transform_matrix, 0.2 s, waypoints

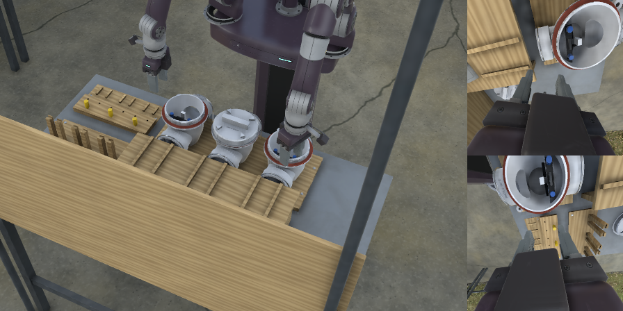R 335 -291 239, -1 0 -100, 100 1 -1, 50. L 435 207 226, 0 -1 -100, -92 39 -1, 48. Base. Camera 1574 491 1559, -61 -25 -76, -41 91 3
right matrix: -0.010 1.000 -0.011 0.335 1.000 0.011 0.004 -0.291 0.004 -0.011 -1.000 0.239; gripper: 0.050
left matrix: -0.388 -0.922 0.005 0.435 -0.922 0.388 -0.008 0.207 0.006 -0.008 -1.000 0.226; gripper: 0.048
base: 0.000 0.000 0.000

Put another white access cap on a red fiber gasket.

right matrix: -0.011 1.000 -0.011 0.335 1.000 0.011 0.005 -0.292 0.005 -0.011 -1.000 0.239
left matrix: -0.420 -0.908 0.004 0.459 -0.908 0.420 0.000 0.257 -0.002 -0.004 -1.000 0.215
